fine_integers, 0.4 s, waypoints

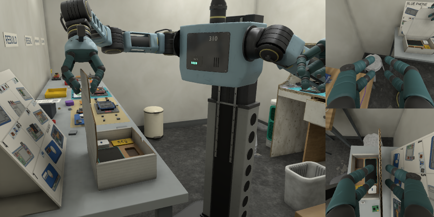R 612 -13 1059, 20 46 -87, 92 -38 1, 23, tips 18 -20 131, 19 20 131, -19 20 131, -19 -20 131. L 327 429 1095, 79 -22 -57, -27 -96 0, 20, tips 19 18 131, 19 -18 131, -19 -18 131, -19 18 131. Base. Camera 906 578 1166, -67 -69 -26, -72 70 0
61190,-1343,105884,-23170,-15530,-6293,2338,1848,-1962,13109,1857,1995,13084,-1857,1980,13079,-1857,-2001,13076,32714,42887,109494,26577,-3599,13847,1976,1858,1792,13127,1857,-1803,13120,-1857,-1803,13120,-1857,1803,13119,0,0,0

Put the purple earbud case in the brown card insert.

60892,-1973,109557,-23170,-15531,-6293,2337,1848,-1955,13112,1857,2002,13087,-1857,1987,13082,-1857,-2043,13070,32715,42871,109502,26603,-3618,13835,1951,1858,1768,13047,1857,-1793,13124,-1857,-1792,13124,-1857,1794,13124,7,-8,3
